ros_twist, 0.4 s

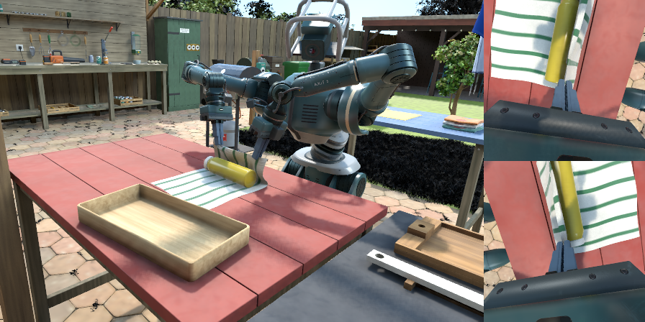R 421 -96 904, 13 31 -94, 99 -1 14, 2. L 427 87 902, 12 -31 -94, -99 1 -13, 2. Base. Camera 1216 791 1222, -68 -66 -31, -71 71 4

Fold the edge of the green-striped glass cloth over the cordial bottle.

right_twist: {linear: {x: 0.121, y: -0.002, z: -0.060}, angular: {x: -0.01, y: -0.19, z: -0.01}}
right_gripper: {position: 0.000}
left_twist: {linear: {x: 0.120, y: -0.001, z: -0.064}, angular: {x: 0.01, y: -0.19, z: 0.01}}
left_gripper: {position: 0.000}
cmd_vel: {linear: {x: 0.000, y: 0.000}, angular: {z: 0.000}}
